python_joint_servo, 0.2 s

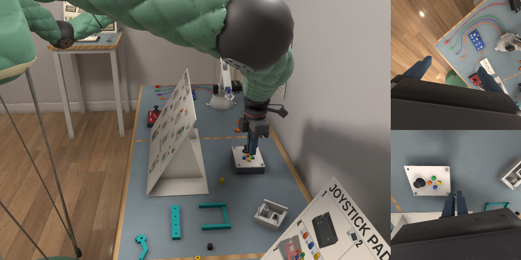R joints 61 73 -96 104 -108 60 -114, 612 -526 910, -1 0 -100, -49 -87 0, 7. L joints 45 18 -24 82 32 -116 22, 906 236 1119, 2 1 -100, 0 -100 -1, 110. Torso joints 934. Base. Camera -167 -1056 1503, 61 62 -49, 71 -70 0
right.servo_j([1.072, 1.269, -1.683, 1.811, -1.892, 1.044, -1.996])
right.gripper.move(0.007)
left.servo_j([0.778, 0.315, -0.420, 1.430, 0.564, -2.016, 0.384])
left.gripper.move(0.110)
torso.move(0.934)
base.move(0.000, 0.000, 0.000)

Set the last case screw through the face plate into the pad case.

right.servo_j([1.096, 1.186, -1.671, 1.743, -1.880, 1.071, -2.198])
right.gripper.move(0.000)
left.servo_j([0.777, 0.315, -0.420, 1.432, 0.565, -2.017, 0.384])
